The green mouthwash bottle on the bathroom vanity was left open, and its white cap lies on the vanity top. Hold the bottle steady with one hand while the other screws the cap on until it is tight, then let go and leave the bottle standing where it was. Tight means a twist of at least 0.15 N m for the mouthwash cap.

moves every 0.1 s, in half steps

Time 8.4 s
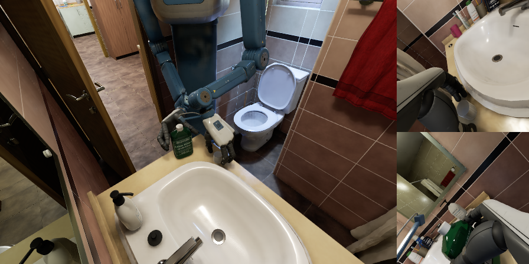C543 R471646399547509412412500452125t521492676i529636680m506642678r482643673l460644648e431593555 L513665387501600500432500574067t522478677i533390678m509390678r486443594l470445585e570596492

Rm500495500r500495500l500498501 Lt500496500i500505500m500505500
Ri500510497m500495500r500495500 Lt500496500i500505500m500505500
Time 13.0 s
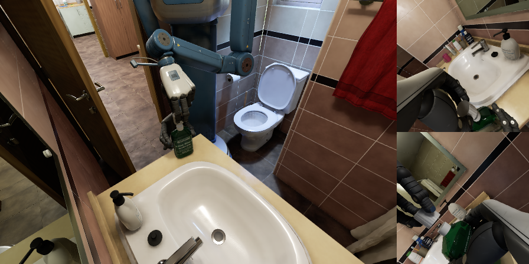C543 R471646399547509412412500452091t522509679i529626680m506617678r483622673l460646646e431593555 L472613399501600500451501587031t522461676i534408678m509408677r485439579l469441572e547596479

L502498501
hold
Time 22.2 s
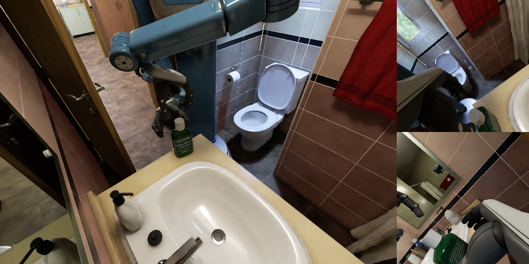C543 R461642418547508412412500452118t522497677i530636678m505636678r482637673l461640649e421586572 L472605399500600500421500439065t521477677i533391678m509391678r486443594l470444584e548514393

Rl500498501
hold
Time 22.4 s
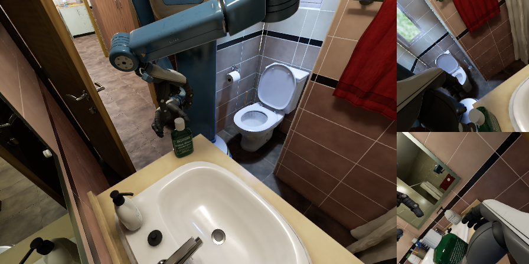C543 R461642418547508412412500452118t522497677i530636678m505636678r482637673l461639650e421586572 L472605399500600500421500439065t521477677i533391678m509391678r486443594l470444584e548514393

hold
hold
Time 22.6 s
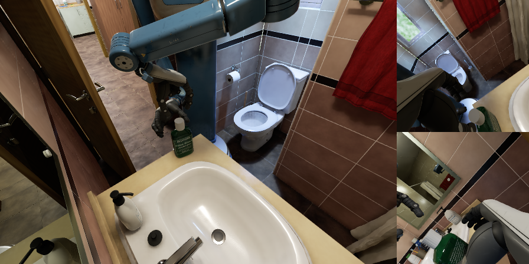C543 R461642418547508412412500452118t522497677i530636678m505636678r482637673l461638650e421586572 L472605399500600500421500439065t521477677i533391678m509391678r486443594l470444584e548514393

done
